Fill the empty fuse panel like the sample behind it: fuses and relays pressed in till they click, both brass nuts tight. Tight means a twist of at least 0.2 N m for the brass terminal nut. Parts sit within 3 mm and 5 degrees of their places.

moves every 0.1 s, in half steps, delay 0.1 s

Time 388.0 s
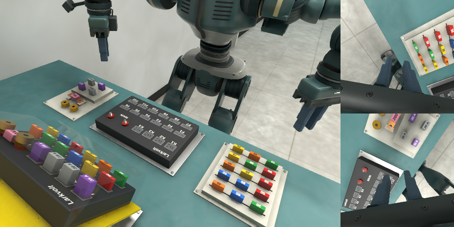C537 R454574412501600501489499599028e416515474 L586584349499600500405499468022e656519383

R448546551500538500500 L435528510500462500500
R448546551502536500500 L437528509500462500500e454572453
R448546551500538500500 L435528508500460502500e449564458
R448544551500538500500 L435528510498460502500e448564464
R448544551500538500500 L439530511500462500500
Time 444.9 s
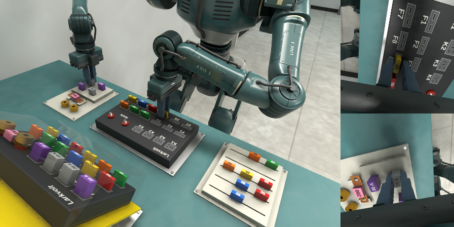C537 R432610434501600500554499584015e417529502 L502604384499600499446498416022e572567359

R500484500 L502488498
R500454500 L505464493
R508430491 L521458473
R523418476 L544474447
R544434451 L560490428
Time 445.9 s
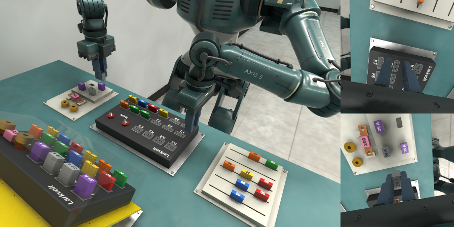C537 R451593413500600501554499584015e415523480 L523597358499600499446499416022e596559353

R575500414 L565500423
R575498416 L563500422
R577498417 L563498422
R574502418 L565500423
R575500416 L560506428
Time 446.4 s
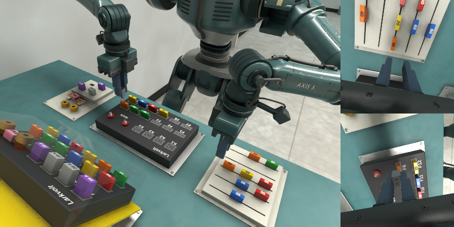C537 R472593390500600501554499584015e423523449 L541597337499600499446499416022e614554354

R575500416 L550522438e533486510
R575500416 L534532458e519492508
R575500416 L518534479
R570504420496498499500 L505526495500500500500
R565508425 L500512498
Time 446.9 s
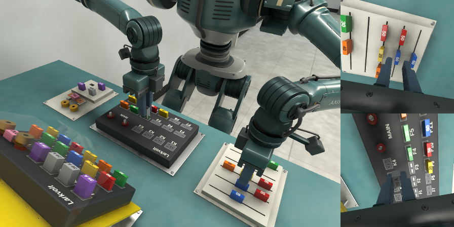C537 R492593367501600501554499584015e442525424 L551604325499600500446500416022e621551356

R549516442
R526528468
R506528489
R499514496 L500500502
hold
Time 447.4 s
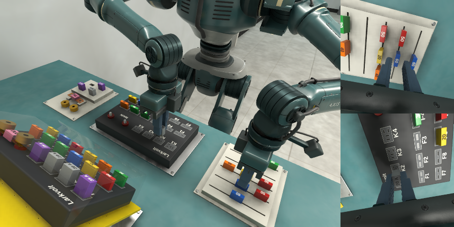C537 R501598357501600500553500585015e456529415 L551604325499600500446499416022e621552356

hold
hold
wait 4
R498506500502500500500 L500514500
R496510499502502500500 L500528500
R498510500 L500530500
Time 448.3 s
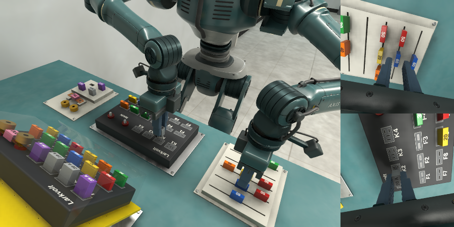C537 R501599357501600500553499585015e456530415 L551605325499600500446499416022e621552357

R498510500 L500524500500500500478
R500514500 L500512500
R500520500
R500528500 L500500498
R500542500 L498502498
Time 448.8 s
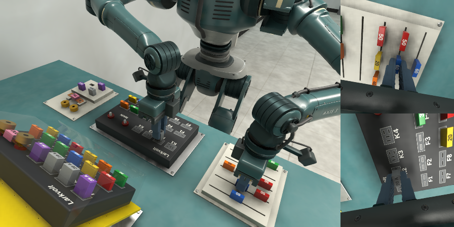C537 R501601357501600501554499584015e457531415 L551610325500600500446499416008e621554357

R500546500
R500544500
R500532500
R500520500 L500502498
R500516500
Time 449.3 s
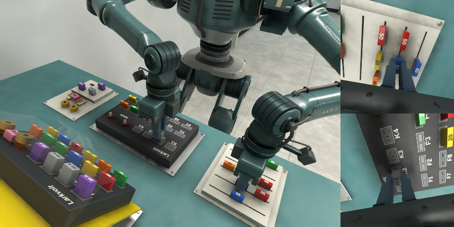C537 R501601357500600500554500584015e457532415 L551611326499600499446499416008e620554357

hold
L500500498
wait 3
L498502498
hold
hold
L500502498
hold
hold
R500506500
R500496500
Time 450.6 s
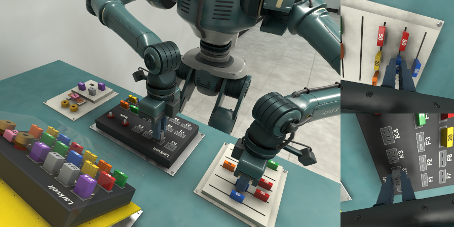C537 R501601357501600500554499584015e457531415 L551611325499600500446499416008e621554357

hold
hold
R500508500
R500514498
R500512500
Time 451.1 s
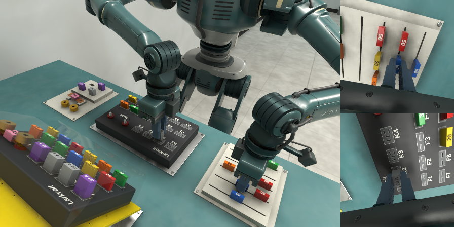C537 R501601357501600501554499584015e457531415 L551611325499600500446499416008e621554357

hold
hold
R500504500
R500496500
R500494500
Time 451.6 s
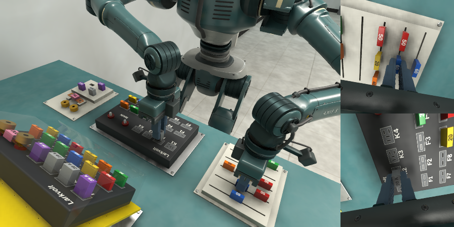C537 R501601357501600501554499584015e457531415 L551611325499600500446499416008e621554357

R500498500
R500508500
R500516500
hold
hold
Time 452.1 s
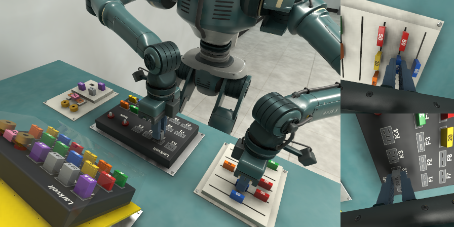C537 R501601357501600500554499584015e457531415 L551611325499600500446499416008e621554357

R500512500
hold
R500510500
R500502500
R500496498
R500494498
R500498498
R500508498
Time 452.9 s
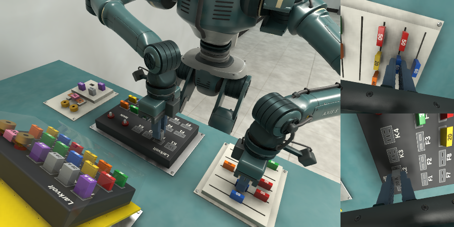C537 R501601356501600501554499584015e457531415 L551611325499600500446499416008e621554357

R500516500
hold
R498508500
hold
hold
R498506500500500500510
R498506500500500500509
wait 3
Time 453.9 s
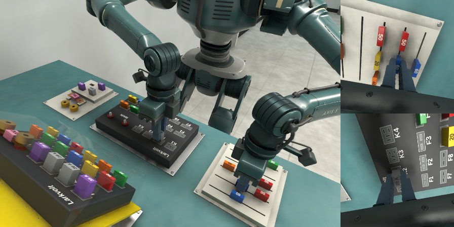C537 R501602356501600501554499584015e457532415 L551611325499600500446499416008e621554357

hold
hold
hold
R500492500
R500478500
R500472500
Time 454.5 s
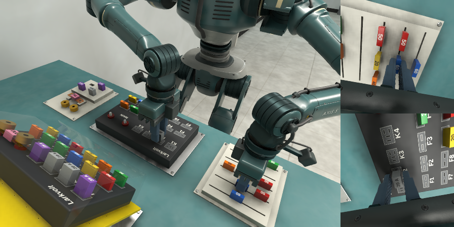C537 R501602356501600501554499584024e457532415 L551611325499600500446499416008e621554357

R500474500
R500482500
hold
hold
R500502500500500500477
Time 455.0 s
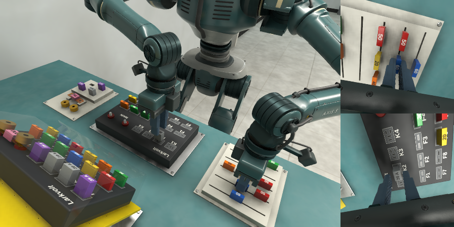C537 R501597356501600501554499584024e456529415 L551611325499600500446499416008e621554357

hold
hold
R500500500
hold
hold
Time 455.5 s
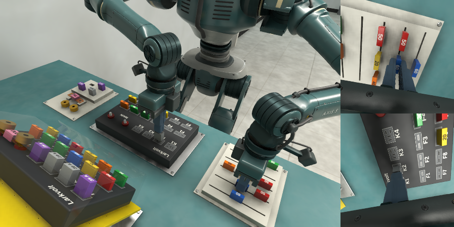C537 R501597356501600500554499584000e456529415 L551611325499600500446499416008e621554357

R500502500
R500508500
R500518500
R500530500
R500540500
R500538500
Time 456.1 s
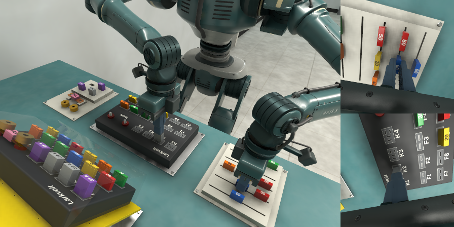C537 R501599357501600500554499584000e456530415 L551611325499600500446499416008e621554357

R500532500
R500518500
R500508500
R500506500
hold
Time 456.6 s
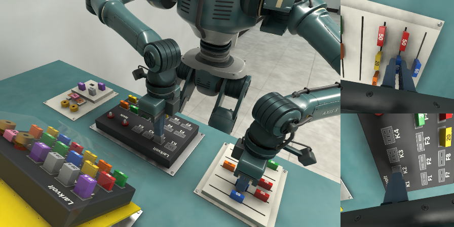C537 R501600357501600501554499584000e457531415 L551611325499600500446499416008e621554357

L500502498
hold
R498504502500500500528
R485492515
R465482532 L500496500
R442482548 L500472500
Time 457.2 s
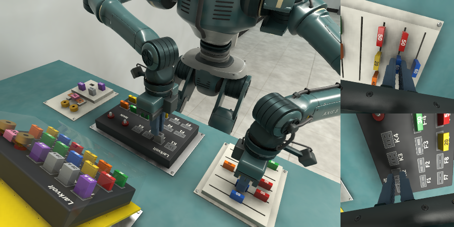C537 R498599359501600501554499584016e455530416 L551611325499600500446500416008e621554357

R427494566e420480558 L498442502
R419498574 L488422512
R419500574 L473420525
R417500574 L449446545
R417502574 L429478564e446506482
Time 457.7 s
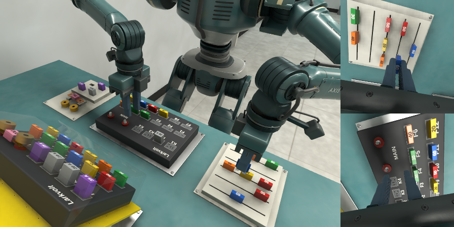C537 R478597377501600500554500584028e434526432 L547594329499600499446499416008e619551355

R417502574 L421496575
R417500574 L421500575
R419500574 L421502575
R419500574 L419502572
R417500574e476494597 L419502572
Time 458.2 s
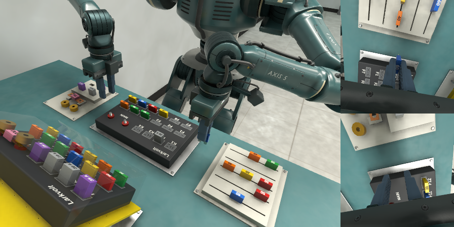C537 R456597397501600500554500584028e419525457 L525592349500600499446499416008e602555351

R417500574e481494600 L419500574e415500498
R419500574e489500600 L421500575e415486498
R419502574e496502597 L421502573e413494508
R424510569 L429512566e419508517
R434516559 L439520556
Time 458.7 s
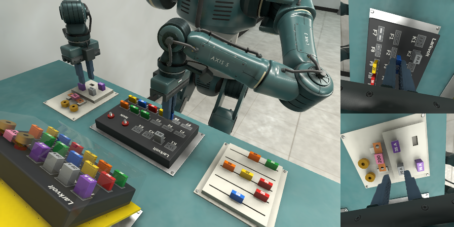C537 R433598418501600500554500584028e415525485 L503593369500600499446499416008e578556352

R458526537502500500500 L463530534
R483532515 L485534514
R495522503 L496522501
L500508500
hold
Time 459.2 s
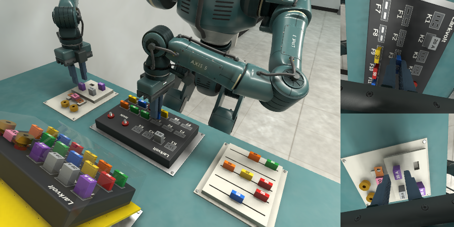C537 R426604424501600500554499584028e416527495 L496599375500600499446499416008e569559355

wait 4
L500498502
hold
hold
hold
R502516500 L502508500
